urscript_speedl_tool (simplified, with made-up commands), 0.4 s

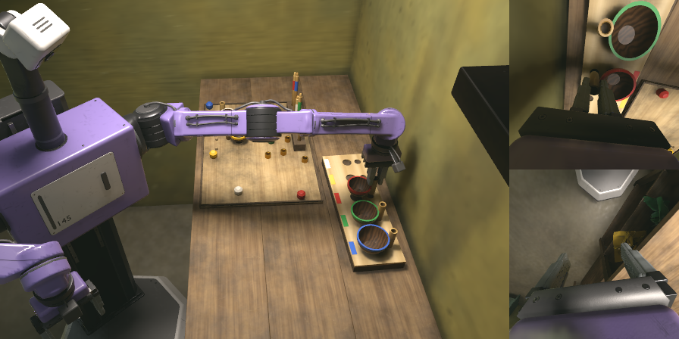R -369 876 443, 0 100 0, 73 0 68, 94. L 349 954 929, 0 100 0, -100 0 -8, 19. Base. Camera 1058, 0 70 71, 100 0 0

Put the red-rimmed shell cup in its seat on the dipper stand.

right: speedl(in_tool([0.000, 0.000, 0.000, 0.00, 0.00, 0.00]), a=5)
right: rq_move(0)
left: speedl(in_tool([-0.001, 0.000, 0.046, 0.00, 0.00, 0.02]), a=5)
left: rq_move(255)
set_base([0.000, 0.000, 0.000])
